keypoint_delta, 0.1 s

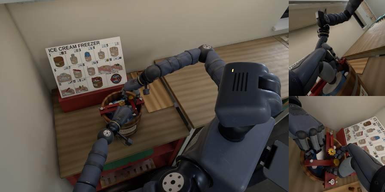R -25 815 633, 2 100 0, -99 2 11, 37, tips 15 21 124, 24 73 125, 7 73 125, -10 40 66, -22 39 59. L -13 831 543, 31 74 59, -34 67 -66, 0, tips 21 -44 80, 18 -48 125, 6 -44 74, -10 -40 67, -22 -39 60. Base. Camera 1063, 5 78 62, 100 -6 0

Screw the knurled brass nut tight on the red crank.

R501498501501501521495500479t499500500i500501500m500500500r500500500l501500500 L500500500t501499500i500500500m500500501r500500500l499500501 B500500500
